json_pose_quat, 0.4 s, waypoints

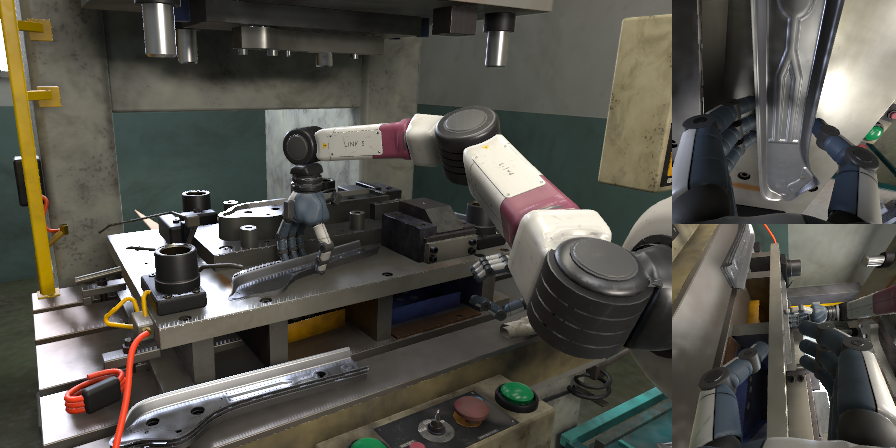R 543 204 6, 14 99 0, 0 0 100, 35, tips 0 -27 145, 23 26 146, 0 26 146, -23 26 146. L 655 526 20, 0 0 -100, -77 -64 0, 60, tips 0 40 145, 23 -38 147, 0 -38 147, -23 -38 147. Camera -344 541 380, 96 -7 -27, -7 -100 1
{"right": {"position": [0.543, 0.204, 0.006], "rotation": [0.049, 0.048, 0.704, 0.707], "gripper": 0.035, "thumb": [0.000, -0.027, 0.145], "index": [0.023, 0.026, 0.146], "middle": [0.000, 0.026, 0.146], "ring": [-0.023, 0.026, 0.146]}, "left": {"position": [0.655, 0.526, 0.020], "rotation": [0.001, 0.905, -0.426, 0.000], "gripper": 0.060, "thumb": [0.000, 0.040, 0.145], "index": [0.023, -0.038, 0.147], "middle": [0.000, -0.038, 0.147], "ring": [-0.023, -0.038, 0.147]}}

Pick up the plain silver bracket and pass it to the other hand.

{"right": {"position": [0.544, 0.209, 0.007], "gripper": 0.036, "thumb": [0.000, -0.028, 0.145]}, "left": {"gripper": 0.038, "thumb": [0.000, 0.023, 0.143], "index": [0.023, -0.027, 0.145], "middle": [0.000, -0.027, 0.145], "ring": [-0.023, -0.027, 0.145]}}
